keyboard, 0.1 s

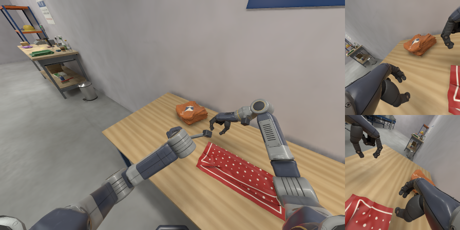R 247 482 436, -15 99 -6, -76 -8 65, 34, tips 15 22 124, 24 71 125, 7 71 126, -10 40 66, -21 39 60. L 39 480 355, 12 98 15, 23 12 -96, 34, tips 15 -22 125, 24 -71 126, 7 -72 125, -10 -40 66, -22 -39 60. Base. Head 0 40. Camera 1465, 0 65 76, 100 0 0

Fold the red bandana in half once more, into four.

R> a2 f4 w2 q2 L> d16 f4 s1 q3 l1
